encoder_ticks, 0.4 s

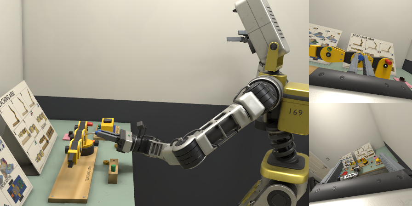R joints 41 62 47 128 -68 89 36, 271 -296 526, 76 64 -7, 59 -74 -31, 110. L joints 43 44 -72 88 -52 -80 -69, 588 342 142, 83 49 26, 51 -86 0, 15. Torso joints 392. Base. Camera -104 1375 582, 41 -88 -24, -90 -43 7
2519,2759,2585,3508,1279,3060,2456,110,2532,2551,1229,3054,1454,1135,1260,15,392,0,0,2048

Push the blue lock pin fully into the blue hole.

2519,2759,2585,3508,1279,3059,2456,110,2537,2502,1209,2921,1347,1127,1357,0,392,0,0,2048
